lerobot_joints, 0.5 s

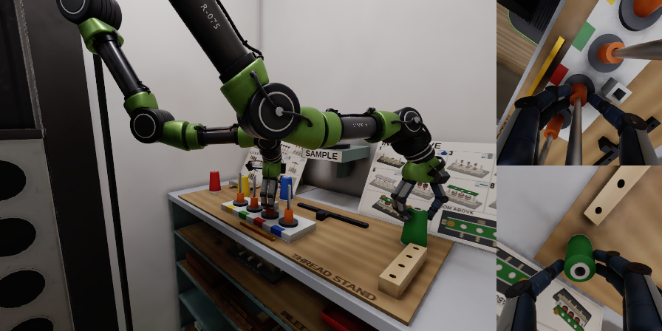R joints 22 29 63 -17 -55 -153, 647 -484 95, 0 0 -100, -71 70 0, 40, tips 0 -29 145, 12 28 147, -12 28 147. L joints -51 21 72 -39 -88 -100, 461 -139 77, -4 2 -100, 87 50 -2, 25, tips 0 22 145, 12 -20 147, -12 -20 146. Torso joints 757. Base. Camera -43 -630 327, 63 75 -18, 76 -64 -1
{"right_j1.pos": 22.4, "right_j2.pos": 28.6, "right_j3.pos": 63.1, "right_j4.pos": -17.2, "right_j5.pos": -54.9, "right_j6.pos": -152.6, "right_grip.pos": 31, "right_thumb_x.pos": 0.0, "right_thumb_y.pos": -29.1, "right_thumb_z.pos": 145.4, "right_index_x.pos": 11.5, "right_index_y.pos": 27.6, "right_index_z.pos": 146.8, "right_middle_x.pos": -11.5, "right_middle_y.pos": 27.9, "right_middle_z.pos": 146.6, "left_j1.pos": -50.8, "left_j2.pos": 21.3, "left_j3.pos": 71.5, "left_j4.pos": -38.6, "left_j5.pos": -88.1, "left_j6.pos": -100.3, "left_grip.pos": 20, "left_thumb_x.pos": 0.0, "left_thumb_y.pos": 22.0, "left_thumb_z.pos": 145.5, "left_index_x.pos": 11.5, "left_index_y.pos": -19.6, "left_index_z.pos": 147.0, "left_middle_x.pos": -11.5, "left_middle_y.pos": -20.1, "left_middle_z.pos": 146.1, "t1.pos": 757.4, "forward.pos": 0.0, "left.pos": 0.0, "turn_left.pos": 0.0}

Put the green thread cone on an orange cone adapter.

{"right_j1.pos": 22.1, "right_j2.pos": 27.8, "right_j3.pos": 66.3, "right_j4.pos": -16.9, "right_j5.pos": -57.3, "right_j6.pos": -153.2, "right_grip.pos": 17, "right_thumb_x.pos": 0.0, "right_thumb_y.pos": -13.6, "right_thumb_z.pos": 140.8, "right_index_x.pos": 11.5, "right_index_y.pos": 16.8, "right_index_z.pos": 144.1, "right_middle_x.pos": -11.5, "right_middle_y.pos": 17.8, "right_middle_z.pos": 144.0, "left_j1.pos": -49.6, "left_j2.pos": 19.3, "left_j3.pos": 87.5, "left_j4.pos": -38.5, "left_j5.pos": -98.5, "left_j6.pos": -110.0, "left_grip.pos": 44, "left_thumb_x.pos": 0.0, "left_thumb_y.pos": 37.1, "left_thumb_z.pos": 145.4, "left_index_x.pos": 11.5, "left_index_y.pos": -35.7, "left_index_z.pos": 147.0, "left_middle_x.pos": -11.5, "left_middle_y.pos": -35.3, "left_middle_z.pos": 147.1, "t1.pos": 757.4, "forward.pos": 0.0, "left.pos": 0.0, "turn_left.pos": 0.0}
